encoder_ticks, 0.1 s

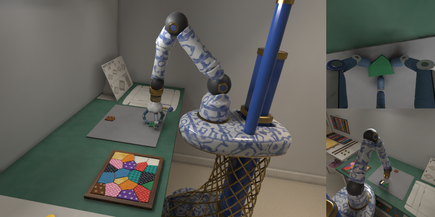R joints 0 37 -30 136 60 21 -119, 340 -139 9, 1 2 -100, 81 59 1, 50, tips 0 -33 134, 29 17 134, -28 17 134. Torso joints 548. Base. Camera 458 964 594, -13 -91 -40, -99 11 9
2048,2471,1710,3592,2734,2290,693,50,0,-33,134,29,17,134,-28,17,134,548,0,0,2048

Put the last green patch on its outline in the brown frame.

2054,2476,1719,3589,2741,2287,687,51,0,-33,134,29,17,134,-29,17,135,547,0,0,2048
